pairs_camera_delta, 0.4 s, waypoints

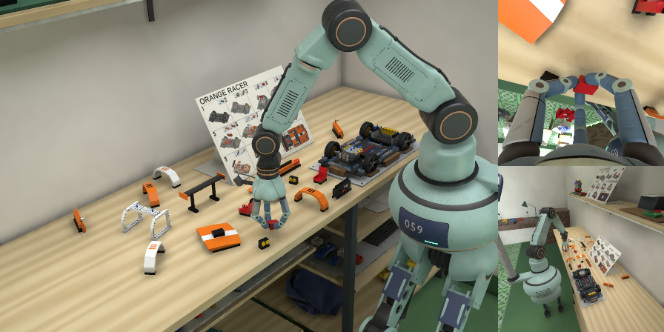R 58 156 1648, 5 89 45, 81 -30 51, 18, tips 0 -14 144, 16 7 145, -18 8 145. Base. Camera 928, -5 -89 -45

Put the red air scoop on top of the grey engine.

position x=+0 y=-15 z=-7 rotation rx=+0.0 ry=+0.1 rz=-0.1 grip=-15 thumb thumb_x=+0 thumb_y=+6 thumb_z=-3 index index_x=-15 index_y=-5 index_z=-7 middle middle_x=+14 middle_y=-5 middle_z=-7 | base forward=+0 left=+0 turn_left=+0.0
